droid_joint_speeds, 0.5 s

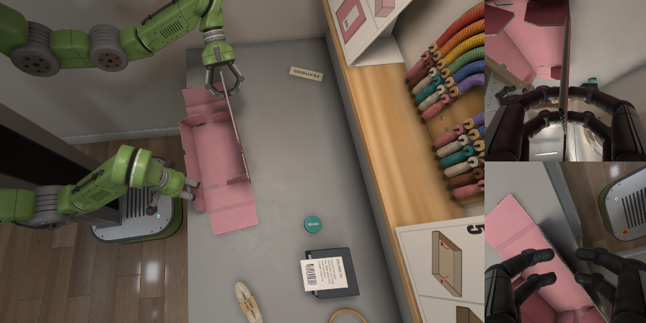R joints -4 -25 50 100 69 -157 -83, 426 -167 91, 16 4 -99, -90 42 -13, 25, tips 18 -21 130, 18 20 130, -18 20 130, -18 -20 131. L joints 7 11 52 47 100 -131 -122, 596 69 185, 8 -77 -64, 100 5 6, 0, tips 19 9 130, 18 -5 130, -18 -5 130, -18 9 130. Torso joints 653. Base. Camera 595 -369 799, 3 35 -94, 99 -14 -2

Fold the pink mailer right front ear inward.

[0.24, -0.38, 0.04, 0.31, 0.20, -0.22, -0.91, 0.80, 0.000, 0.000, 0.000, 0.000, 0.000, 0.000, 0.000, 0.000, 0.000, 0.000, 0.000, 0.000, 0.00, 0.01, 0.00, 0.00, 0.00, 0.00, 0.00, 1.00, 0.000, 0.000, 0.000, 0.000, 0.000, 0.000, 0.000, 0.000, 0.000, 0.000, 0.000, 0.000, 0.000, 0.000, 0.000, 0.000]
